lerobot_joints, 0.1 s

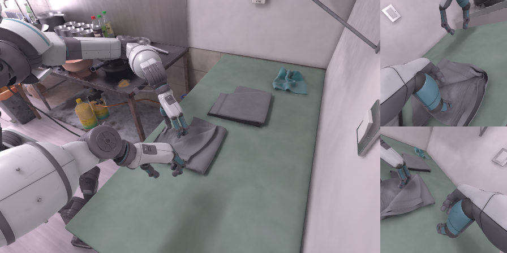R joints 142 64 -122 128 -128 47 -112, 662 -194 135, 7 10 -99, 96 27 9, 39, tips 21 28 153, 30 88 155, 5 88 155. L joints 92 51 -70 119 62 -57 19, 665 73 67, 4 -4 -100, -66 75 -6, 59, tips 22 -18 153, 29 -98 155, 5 -98 154. Torso joints 390. Base. Camera 785 -590 697, -6 73 -68, 100 3 -5
{"right_j1.pos": 142.4, "right_j2.pos": 63.6, "right_j3.pos": -122.1, "right_j4.pos": 128.4, "right_j5.pos": -128.0, "right_j6.pos": 46.7, "right_j7.pos": -112.5, "right_grip.pos": 33, "right_thumb_x.pos": 21.2, "right_thumb_y.pos": 28.3, "right_thumb_z.pos": 153.0, "right_index_x.pos": 30.1, "right_index_y.pos": 87.6, "right_index_z.pos": 154.6, "right_middle_x.pos": 5.5, "right_middle_y.pos": 87.8, "right_middle_z.pos": 154.5, "left_j1.pos": 92.4, "left_j2.pos": 51.4, "left_j3.pos": -70.3, "left_j4.pos": 119.3, "left_j5.pos": 61.6, "left_j6.pos": -57.1, "left_j7.pos": 18.7, "left_grip.pos": 50, "left_thumb_x.pos": 21.5, "left_thumb_y.pos": -18.1, "left_thumb_z.pos": 153.3, "left_index_x.pos": 29.4, "left_index_y.pos": -97.7, "left_index_z.pos": 154.7, "left_middle_x.pos": 5.5, "left_middle_y.pos": -98.2, "left_middle_z.pos": 154.3, "t1.pos": 390.0, "forward.pos": 0.0, "left.pos": 0.0, "turn_left.pos": 0.0}

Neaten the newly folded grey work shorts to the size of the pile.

{"right_j1.pos": 142.4, "right_j2.pos": 63.6, "right_j3.pos": -122.1, "right_j4.pos": 128.4, "right_j5.pos": -128.0, "right_j6.pos": 46.6, "right_j7.pos": -112.5, "right_grip.pos": 33, "right_thumb_x.pos": 21.3, "right_thumb_y.pos": 28.0, "right_thumb_z.pos": 153.0, "right_index_x.pos": 30.0, "right_index_y.pos": 87.4, "right_index_z.pos": 154.5, "right_middle_x.pos": 5.5, "right_middle_y.pos": 87.9, "right_middle_z.pos": 154.5, "left_j1.pos": 94.7, "left_j2.pos": 49.2, "left_j3.pos": -70.3, "left_j4.pos": 115.9, "left_j5.pos": 69.1, "left_j6.pos": -56.7, "left_j7.pos": 8.9, "left_grip.pos": 55, "left_thumb_x.pos": 21.5, "left_thumb_y.pos": -14.1, "left_thumb_z.pos": 153.3, "left_index_x.pos": 29.4, "left_index_y.pos": -101.7, "left_index_z.pos": 154.7, "left_middle_x.pos": 5.5, "left_middle_y.pos": -102.2, "left_middle_z.pos": 154.3, "t1.pos": 390.0, "forward.pos": -0.1, "left.pos": 0.1, "turn_left.pos": 0.0}
